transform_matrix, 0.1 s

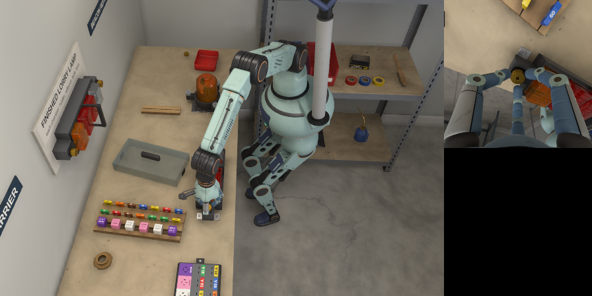R 414 480 76, 0 0 -100, -29 -96 0, 30, tips 0 -23 147, 20 11 146, -20 11 146. Base. Camera 539 1276 1323, -14 -64 -76, -98 22 0
matrix: 0.956 -0.292 0.002 0.414 -0.292 -0.956 -0.001 0.480 0.002 0.000 -1.000 0.076; gripper: 0.030; thumb: 0.000 -0.023 0.147; index: 0.020 0.011 0.146; middle: -0.020 0.011 0.146
base: 0.000 0.000 0.000

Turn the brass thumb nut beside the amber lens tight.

matrix: 0.980 0.200 0.002 0.414 0.200 -0.980 0.000 0.480 0.002 0.000 -1.000 0.078; thumb: 0.000 -0.022 0.147; index: 0.020 0.012 0.146; middle: -0.021 0.012 0.146
